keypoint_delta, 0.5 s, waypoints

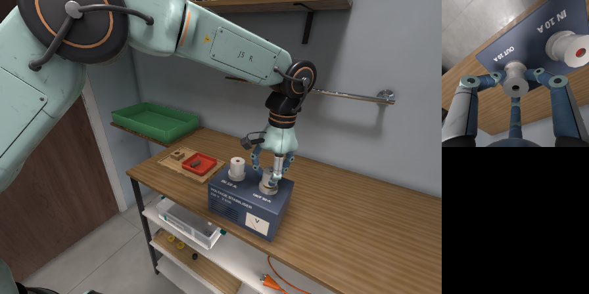R 141 324 419, -1 100 0, 9 0 100, 37, tips 0 -26 146, 24 13 146, -22 14 146. Base. Camera 486, 1 50 87, 100 -2 0

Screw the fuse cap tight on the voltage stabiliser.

R500499500467500540532501460t500515494i479489490m518489491 B500500500
